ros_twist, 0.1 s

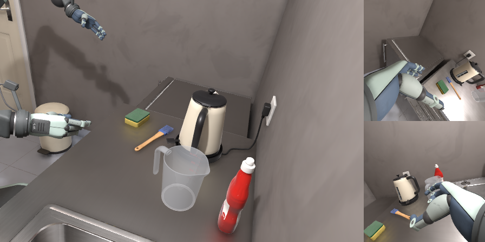R 328 -493 1097, 79 51 -35, 58 -81 13, 39, tips 13 3 99, 13 74 99, 5 37 63, -9 34 56. L 481 21 1206, 9 -93 -35, -89 -23 40, 81, tips 13 10 103, 18 -89 104, 3 -89 105, -11 -90 102. Camera 248 -1100 1477, 48 71 -51, 87 -47 15

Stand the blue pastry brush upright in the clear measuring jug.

right_twist: {linear: {x: 0.167, y: 0.042, z: -0.118}, angular: {x: -0.22, y: 0.59, z: -0.16}}
right_gripper: {position: 0.027}
right_thumb: {thumb_x: 0.002, thumb_y: 0.029, thumb_z: -0.006}
right_index: {index_x: 0.000, index_y: -0.030, index_z: 0.001}
right_middle: {middle_x: 0.000, middle_y: 0.000, middle_z: 0.000}
right_ring: {ring_x: 0.000, ring_y: 0.000, ring_z: 0.000}
left_twist: {linear: {x: 0.000, y: 0.000, z: 0.000}, angular: {x: 0.00, y: 0.00, z: 0.00}}
left_gripper: {position: 0.081}
left_thumb: {thumb_x: 0.000, thumb_y: 0.000, thumb_z: 0.000}
left_index: {index_x: 0.000, index_y: 0.000, index_z: 0.000}
left_middle: {middle_x: 0.000, middle_y: 0.000, middle_z: 0.000}
left_ring: {ring_x: 0.000, ring_y: 0.000, ring_z: 0.000}
